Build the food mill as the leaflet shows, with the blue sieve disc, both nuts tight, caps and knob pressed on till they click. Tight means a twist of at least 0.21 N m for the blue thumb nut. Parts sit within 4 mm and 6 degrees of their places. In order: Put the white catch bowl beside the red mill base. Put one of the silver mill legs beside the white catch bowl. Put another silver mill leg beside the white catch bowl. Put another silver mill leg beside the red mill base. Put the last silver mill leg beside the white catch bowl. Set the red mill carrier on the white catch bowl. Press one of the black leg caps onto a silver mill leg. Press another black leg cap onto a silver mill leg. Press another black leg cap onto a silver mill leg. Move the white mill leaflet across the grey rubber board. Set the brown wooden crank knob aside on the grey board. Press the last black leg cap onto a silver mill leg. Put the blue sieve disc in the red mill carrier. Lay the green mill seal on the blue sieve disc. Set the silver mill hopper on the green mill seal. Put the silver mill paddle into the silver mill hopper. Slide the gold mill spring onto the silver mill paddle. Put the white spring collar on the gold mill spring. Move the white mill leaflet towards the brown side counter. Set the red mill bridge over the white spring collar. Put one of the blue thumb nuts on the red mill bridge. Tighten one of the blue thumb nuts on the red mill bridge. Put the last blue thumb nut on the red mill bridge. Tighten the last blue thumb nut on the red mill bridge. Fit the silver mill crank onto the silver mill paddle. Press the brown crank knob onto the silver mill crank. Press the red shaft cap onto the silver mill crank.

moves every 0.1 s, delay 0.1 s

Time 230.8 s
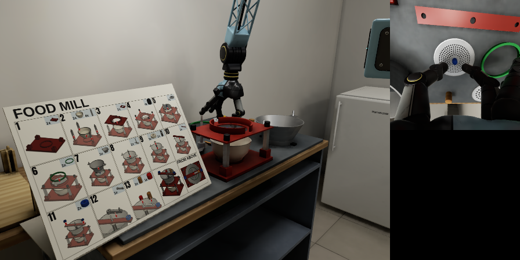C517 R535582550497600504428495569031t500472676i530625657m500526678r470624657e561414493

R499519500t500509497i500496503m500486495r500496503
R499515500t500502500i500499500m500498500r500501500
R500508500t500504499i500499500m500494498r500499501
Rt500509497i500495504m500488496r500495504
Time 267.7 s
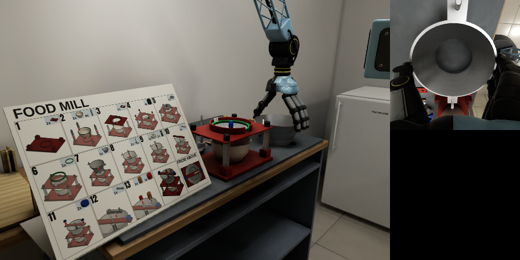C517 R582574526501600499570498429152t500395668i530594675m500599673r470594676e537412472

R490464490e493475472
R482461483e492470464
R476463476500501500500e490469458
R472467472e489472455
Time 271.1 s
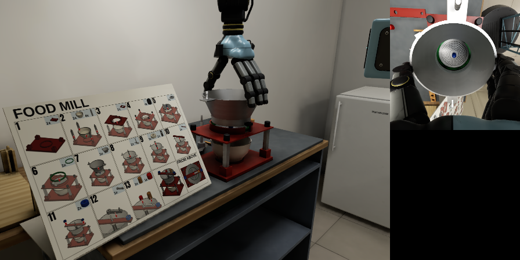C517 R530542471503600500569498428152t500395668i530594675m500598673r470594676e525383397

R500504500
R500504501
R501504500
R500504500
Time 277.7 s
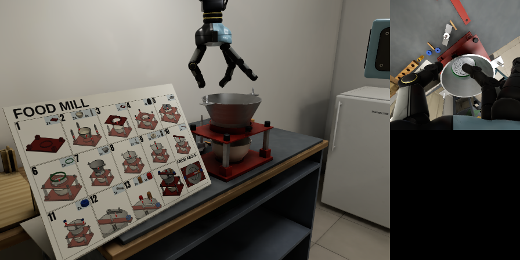C517 R516533489504600501599496511039t500463676i530625657m500525678r470623658e530380411

R494501508500489500500t500505499i500498502m500491498r500500499
R494503508500488500500t500502500i500500501m500499500r500502498
R495503506500491500500t500505500r500502498
R498502503t500506499i500499501m500496499r500503497
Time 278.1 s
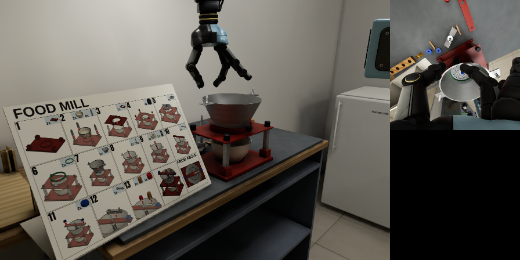C517 R513534492504600501596496528029t500469676i530625657m500521677r470621660e529381414

Rt500511497i500495504m500485495r500499501
Rt500502500i500501499m500502501r500504497
Ri500504496
R498501502500497500500i500505496m500511503
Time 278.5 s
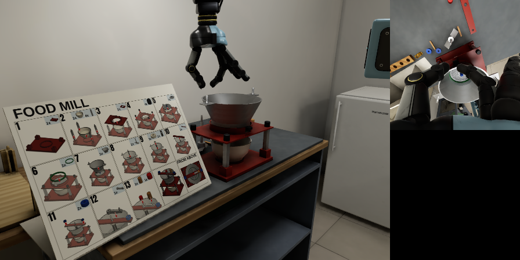C517 R513534493504600501596496529018t500476675i530619662m500517676r470621660e529381414

R496503506500492500500i500505496
R495506508500488500500i500504496
R494509509500488499500i500502498
R494511508500489499500i500502498
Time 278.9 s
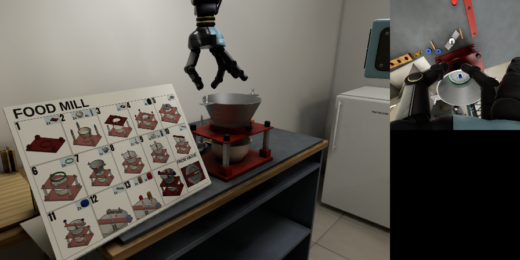C517 R511536495504600502591496541027t500474676i530623659m500525678r470623659e528383418

R494514507501490500500i500504497
R495516507501490500500
R495516507500490500500i500502498
R496516506500492500500
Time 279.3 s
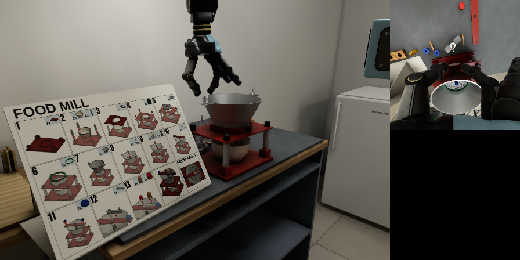C517 R509542498505600503583495555028t500474676i530625657m500525678r470623659e526387423

R498517504500495501500
R499516502500497501500
R499515502500498500500
R499515501500499500500
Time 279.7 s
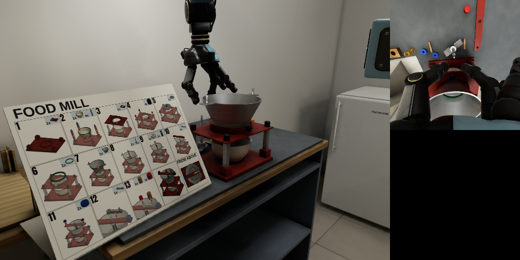C517 R507549500504600503579495561028t500474676i530625656m500525678r470623659e524391428

R499514501500499500500
R500511501
R500509500
R500508499
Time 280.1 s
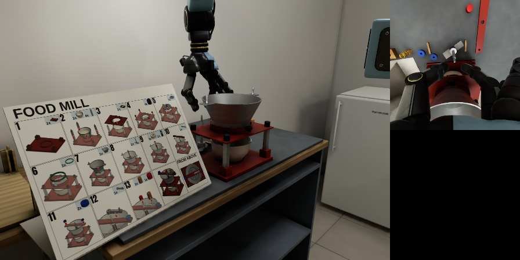C517 R507555500504600503578495562028t500474676i530625657m500525678r470623659e522395430

R500508500
R501506500
hold
R500500500
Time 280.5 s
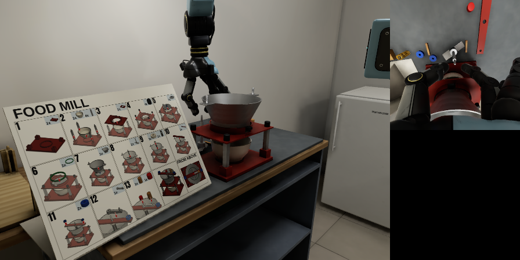C517 R507558500504600503578495562028t500474676i530625657m500525678r470623659e522396432

hold
hold
hold
hold
R500508499t500502500m500498500
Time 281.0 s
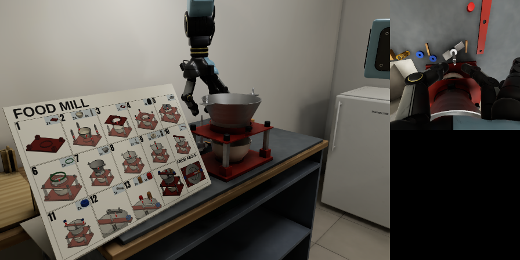C517 R507558500504600503578495562028t500474676i530625657m500525678r470623659e522396432

R500517499t500501500i500499501m500497499e494511505
R500522500t500505498i500496503m500491497r500499500e493514508
R500522500t500502500i500499500m500498500r500502498e494514509
R501519500t500504499i500499501m500495499r500501499e495512509
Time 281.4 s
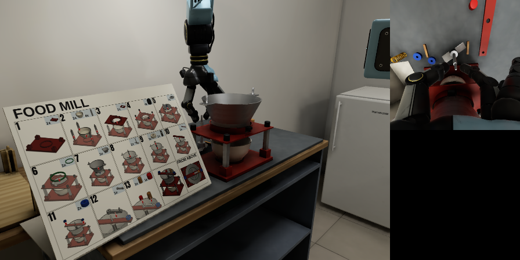C517 R507566500504600503578495562019t500477675i530622659m500519676r470620661e519402435

R501515500t500499501i500503498m500502502r500504496e497509507
R500508500t500501500i500501500m500498500e499504504
Rt500499501i500501499m500502501r500505496e500501502
Rr500503497
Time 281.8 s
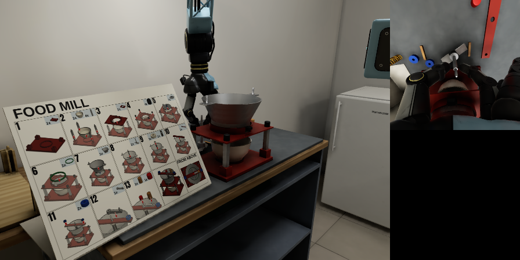C517 R507571500504600503578495562019t500477675i530625657m500519678r470620661e518405437

hold
Rt500506501m500496500r500505496
Rt500512497m500492497
Rt500512496m500492497
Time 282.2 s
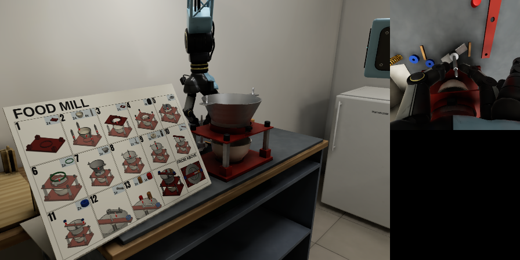C517 R507571500504600503578495562013t500481676i530625656m500517677r470622660e518404437

Rt500513495m500492497
Rt500512496m500492497
Rt500512496
Rt500511495
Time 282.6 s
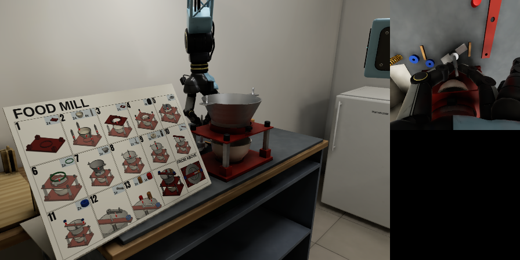C517 R507571500504600503578495562006t500487674i530625656m500516677r470624658e518404437

Rm500490496
hold
Rt500509496
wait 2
R500490500
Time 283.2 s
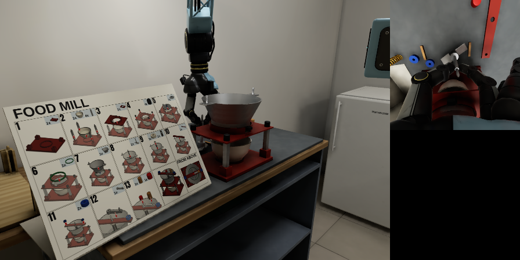C517 R507570500504600503578495562006t500488674i530625656m500517677r470624658e518404437

R500478500
R500464500
R501454500
R500449500500500500500
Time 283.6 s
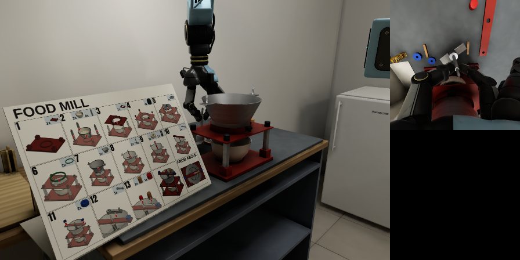C517 R507559500504600503578495562006t500488674i530625656m500517677r470624658e522395431

R500447500
R500446500
R501446499
R502447498e517475476
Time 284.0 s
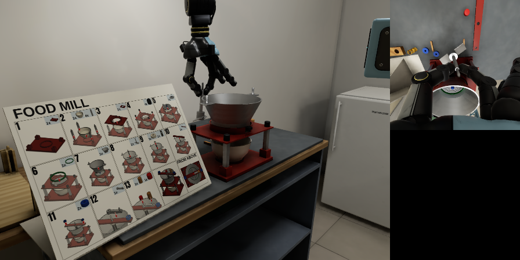C517 R507539500503600504578495562006t500488674i530625656m500517677r470624658e528385423

R503448496500502499500e518477475
R508453488500507499500e521476474
R516461480499511500500e523476472
R521475474499514500500e520480473
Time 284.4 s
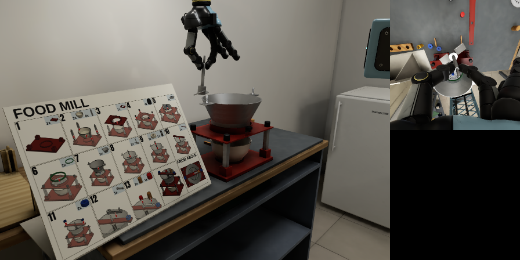C517 R510515496504600503582495556006t500488674i530625656m500517677r470624658e540371410

R524489470499517499500
R525500468500518499500
R525507467500518499500
R526511468499518499500
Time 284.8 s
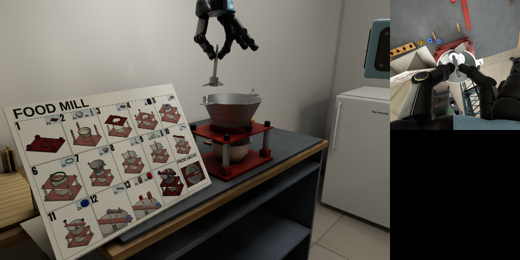C517 R521512484504600502594495534006t500488674i530625656m500517677r470624658e547365400

R524514469499517499500
R520520475500514500500
R514525482500510500500
R508525491
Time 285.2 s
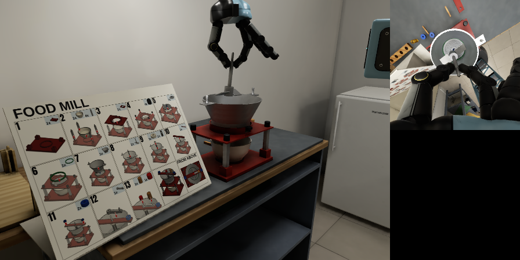C517 R530518472505600501599495513006t500488674i530625656m500517677r470624658e548364396

R502521498
R500512500
R500504500
hold
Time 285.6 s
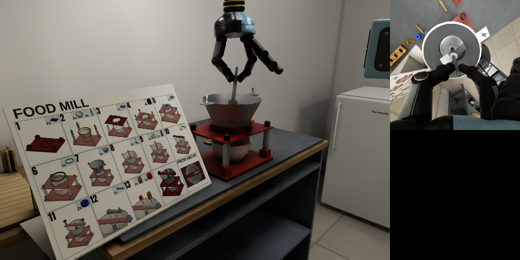C517 R531527470505600500599495509006t500488674i530625656m500517677r470624658e543367399

hold
hold
hold
hold
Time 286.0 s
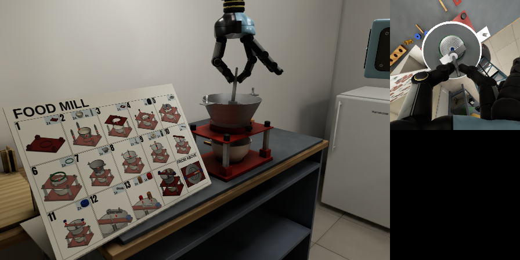C517 R532527470505600500599495510006t500488674i530625656m500517677r470624658e543367399

R498500500500499496500
R496501500500498492500
R496501498500498493500
hold
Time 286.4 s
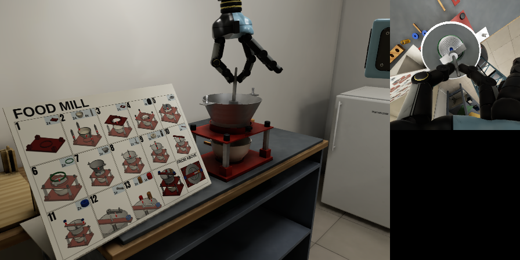C517 R530527470512599501599488511006t500488674i530625656m500517677r470624658e538372395

hold
hold
R499500500
hold
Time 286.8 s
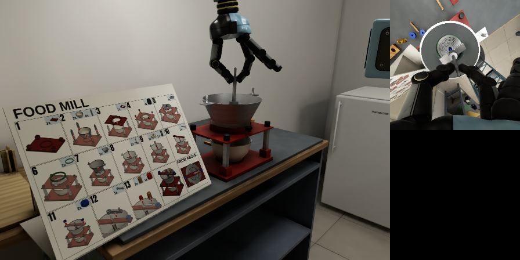C517 R531527470513599501598487512006t500488674i530625656m500517677r470624658e538372395

hold
hold
hold
R500501500
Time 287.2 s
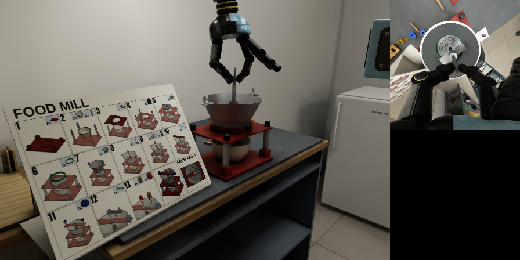C517 R531527470513599501598487512006t500488674i530625656m500517677r470624658e538372395

R500503501
R499504501
R499505501
R500505501
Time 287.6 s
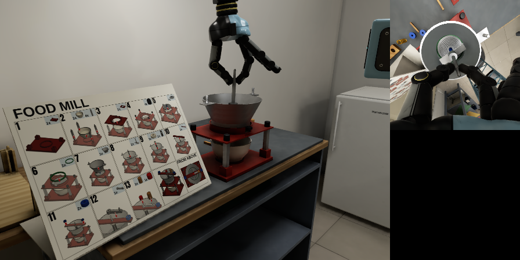C517 R530528470513599501598487512006t500488674i530625656m500517677r470624658e537373395

R499505501
R499505501
R499505501500499500500
R499504501
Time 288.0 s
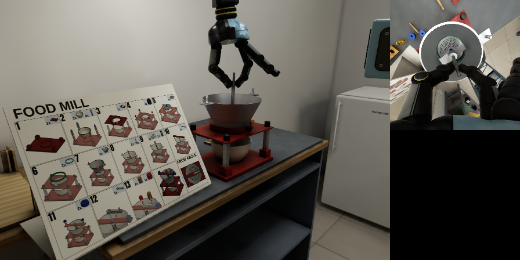C517 R530531471513599501598487512006t500488674i530625656m500517677r470624658e535374397

R500504501
R500503500
R500503500
R500504500
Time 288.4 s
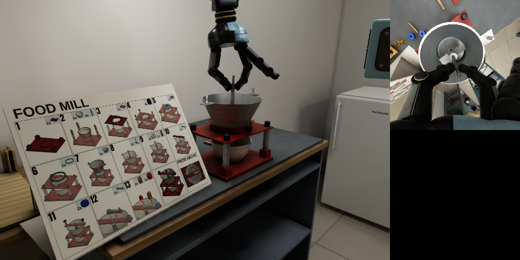C517 R530533471513599501598487513006t500488674i530625656m500517677r470624658e534375398

R500505500
R500505500
R500505500
R500504500
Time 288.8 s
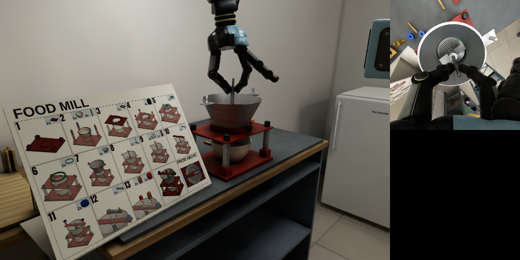C517 R530535471513599501598487512006t500488674i530625656m500517677r470624658e533376399

R500504500
R500505500
R501505500
R500505500
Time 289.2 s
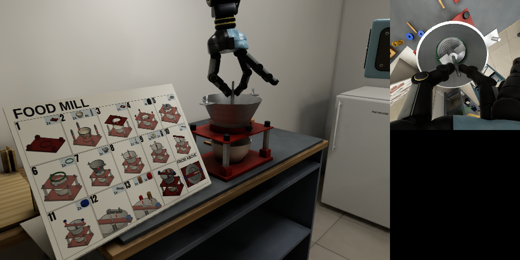C517 R530538471513599501598487513006t500488674i530625656m500517677r470624658e531378401

R500504500
R500504500
R500505500
R500505500
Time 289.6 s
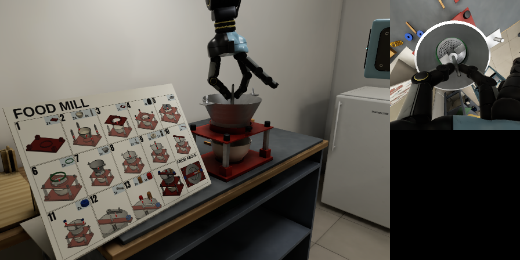C517 R530540471513599501598487512006t500488674i530625656m500517677r470624658e530379402

R500505500
R501504500
R500499500
hold
